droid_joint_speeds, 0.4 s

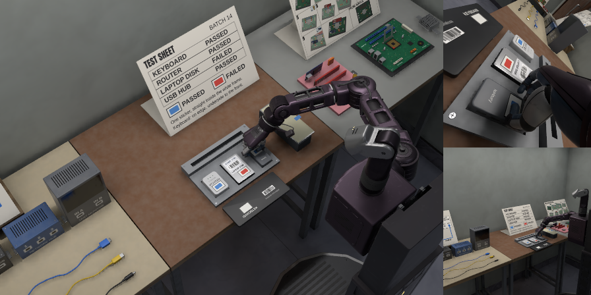R joints 80 33 -92 96 96 -46 -24, 484 20 821, 1 5 -100, 16 99 5, 12, tips 14 24 88, 14 60 92, 6 37 62, -8 34 56, -18 33 50. Torso joints 568. Base. Camera -318 766 2430, 45 -35 -82, -63 -78 -2

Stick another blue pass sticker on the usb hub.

[0.10, 0.02, -0.03, 0.04, 0.06, -0.02, 0.03, 0.77, 0.000, -0.007, 0.002, -0.002, -0.005, 0.000, 0.000, 0.000, 0.000, 0.000, 0.000, 0.000, 0.000, 0.000, 0.000, 0.002, 0.000, 0.001, 0.001]
